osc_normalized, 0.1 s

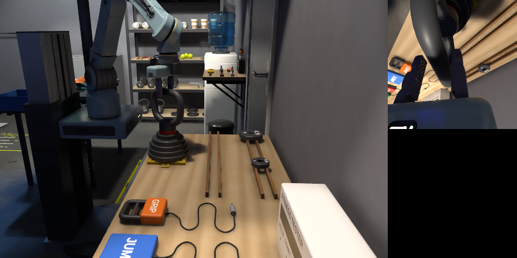R 412 -339 229, 0 0 -100, 59 80 0, 38. Base. Camera 560 -1329 424, -7 95 -31, 100 7 -1

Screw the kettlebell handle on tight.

[-0.005, -0.007, -0.001, 0.000, 0.000, 0.000, 0.25, 0.000, 0.000, 0.000]
